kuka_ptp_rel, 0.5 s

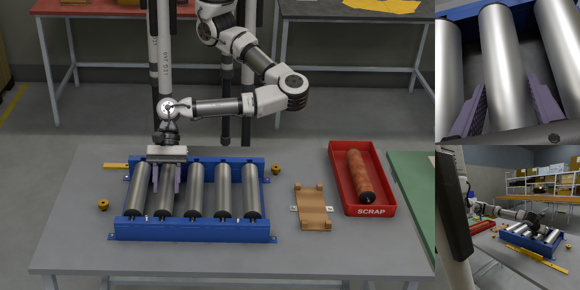R joints -30 78 105 129 152 84 -89, 673 -253 61, 66 -18 -73, -26 -96 0, 47. Torso joints 662. Base. Camera 1815 -417 989, -80 22 -56, 25 97 1

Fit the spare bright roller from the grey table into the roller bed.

PTP_REL {A1 -0.08, A2 -0.11, A3 0.12, A4 0.02, A5 0.23, A6 -0.10, A7 -0.08}
GRIP(62.4)
